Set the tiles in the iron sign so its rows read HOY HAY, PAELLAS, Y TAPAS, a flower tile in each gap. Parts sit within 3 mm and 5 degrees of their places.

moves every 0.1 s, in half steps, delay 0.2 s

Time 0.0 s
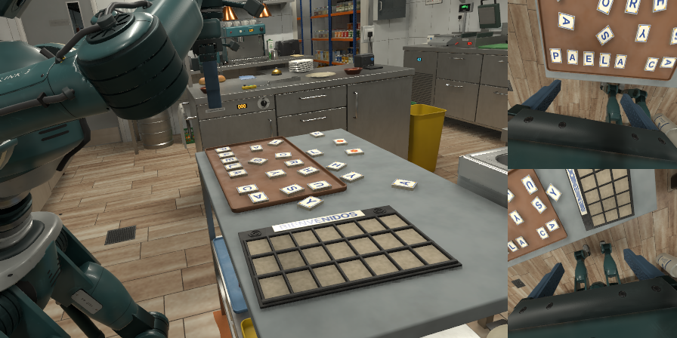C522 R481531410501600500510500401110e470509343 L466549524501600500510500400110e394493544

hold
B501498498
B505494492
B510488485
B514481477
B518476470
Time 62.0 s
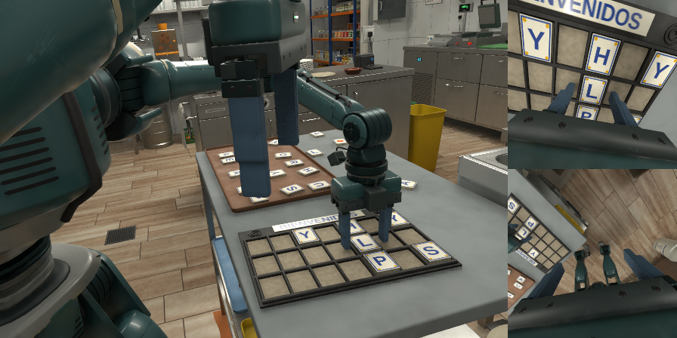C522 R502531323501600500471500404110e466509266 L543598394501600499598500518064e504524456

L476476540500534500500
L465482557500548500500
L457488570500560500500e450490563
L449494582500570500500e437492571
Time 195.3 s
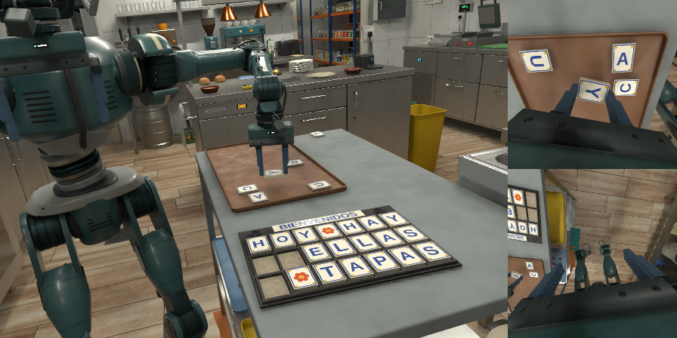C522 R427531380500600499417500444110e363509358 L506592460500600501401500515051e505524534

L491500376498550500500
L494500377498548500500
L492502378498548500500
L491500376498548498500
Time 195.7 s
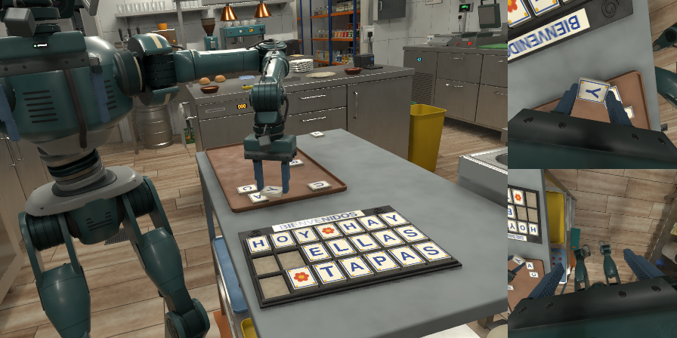C522 R427531380500600499417500444110e363509358 L504592437500600501411500546051e514524507

L491500376500550498500e497498375
L492500378500550500500e488496376
L493500375498548500500
L494500377498548498500
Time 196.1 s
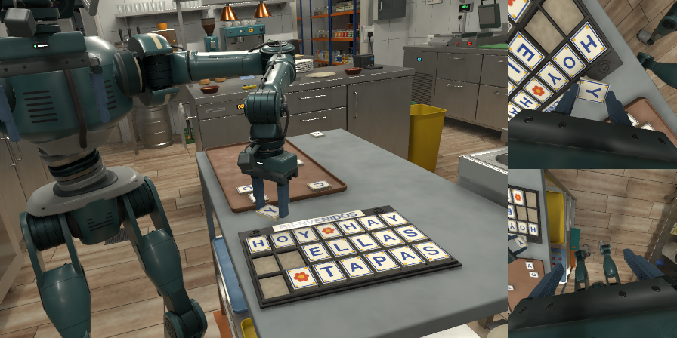C522 R427531380500600499417500444110e363509358 L501592411500600501433499574051e514524480

L493502388498546498500
L495506399498540498500
L498508413498534500500
L499512431498528500500
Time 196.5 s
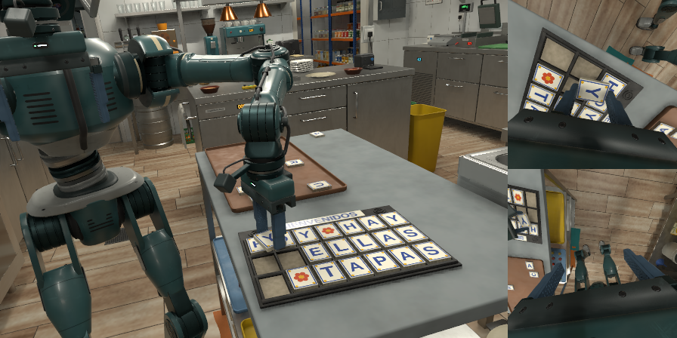C522 R427531380500600499417500444110e363509358 L499592387500600501462499592051e505526458

L500512449498520498500
L500512464498514498500
L500508478500508500500
L502506489500504500500
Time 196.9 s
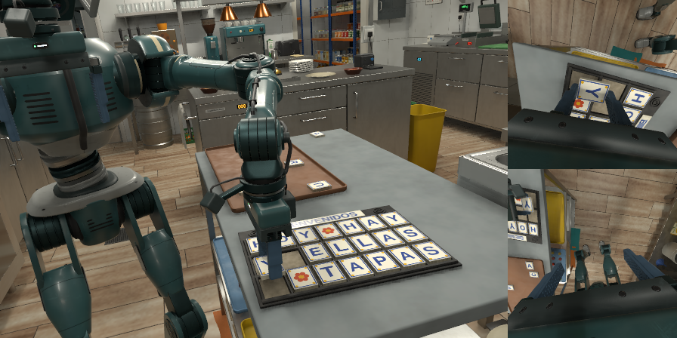C522 R427531380500600499417500444110e363509358 L498595372500600500481500598051e498529447

hold
L502502500
L500500500
hold
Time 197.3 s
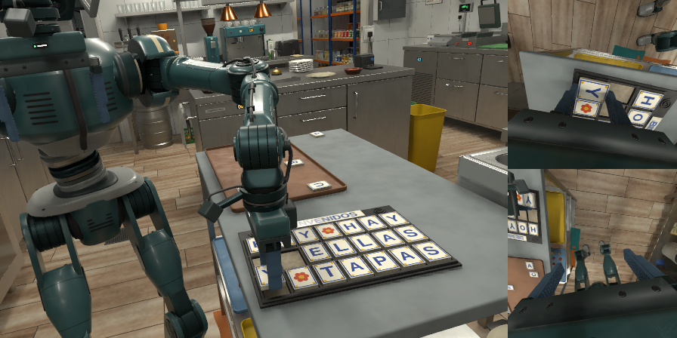C522 R427531380500600499417500444110e363509358 L498595371500600500482500598051e496530445

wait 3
L506506499498500500500
L510510498496500499500
L506512499e500500502
L502512500e498498500
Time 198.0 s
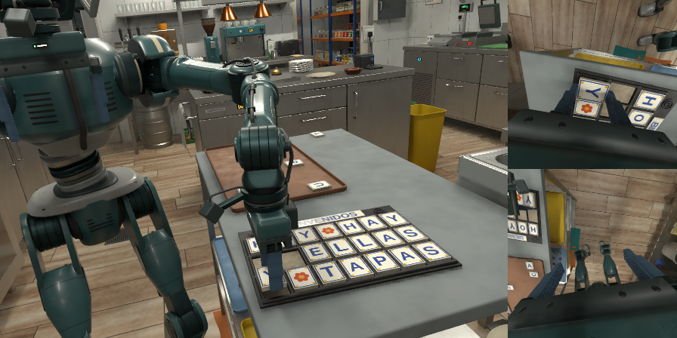C522 R427531380500600499417500444110e363509358 L499597371500600499482501598051e497530446

L500510500
L500510500
L500506500
L500506500
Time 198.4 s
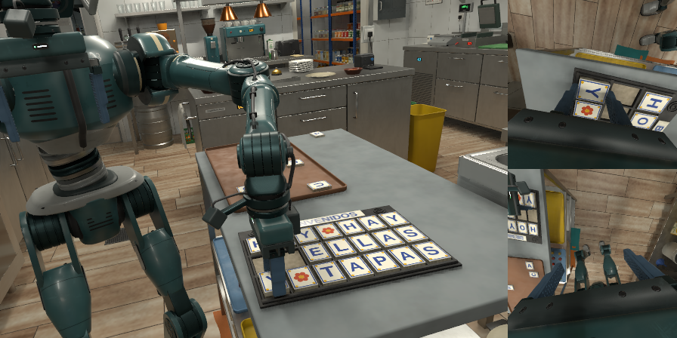C522 R427531379500600499417500445110e363509358 L500599370501600498482502598051e496530445

hold
hold
hold
L500500500500500500515
L500500500500500500508
